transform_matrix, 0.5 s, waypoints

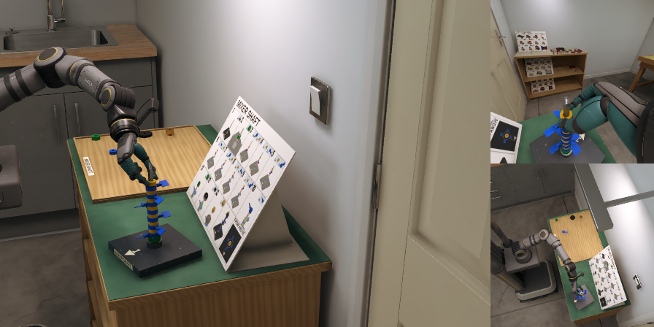R 446 -462 185, 50 -45 -74, -67 -74 0, 12, tips 13 21 105, 13 54 106, 5 37 57. Base. Camera 212 -1771 760, 30 87 -38, 94 -33 0
matrix: 0.553 -0.669 0.496 0.446 -0.497 -0.743 -0.448 -0.462 0.669 0.001 -0.743 0.185; gripper: 0.012; thumb: 0.013 0.021 0.105; index: 0.013 0.054 0.106; middle: 0.005 0.037 0.057
base: 0.000 0.000 0.000

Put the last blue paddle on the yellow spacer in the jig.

matrix: 0.552 -0.724 0.413 0.414 -0.583 -0.689 -0.430 -0.400 0.596 -0.003 -0.803 0.212; gripper: 0.032; thumb: 0.013 0.009 0.105; index: 0.013 0.070 0.105; middle: 0.005 0.036 0.060
